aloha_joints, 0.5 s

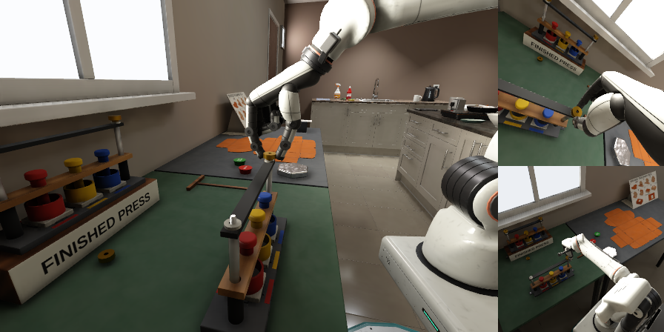R joints 9 -25 124 -25 52 4, 483 -77 190, 0 0 -100, 93 -37 0, 9, tips 19 46 176, 24 88 177, 9 64 89, -15 61 79, -31 59 72. Torso joints 411. Base. Camera 509 453 337, 4 -94 -33, -100 -4 0
[0.159, -0.441, 2.172, -0.434, 0.915, 0.070, 0.07, 0.019, 0.046, 0.176, 0.024, 0.088, 0.177, 0.009, 0.064, 0.089, -0.015, 0.061, 0.079, -0.031, 0.059, 0.072, 0.411, 0.000, 0.000, 0.000]

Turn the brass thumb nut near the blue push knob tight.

[0.166, -0.442, 2.173, -0.413, 0.910, 0.037, 0.00, 0.027, 0.050, 0.176, 0.023, 0.084, 0.176, 0.009, 0.064, 0.089, -0.015, 0.062, 0.079, -0.030, 0.059, 0.072, 0.411, 0.000, 0.000, 0.000]
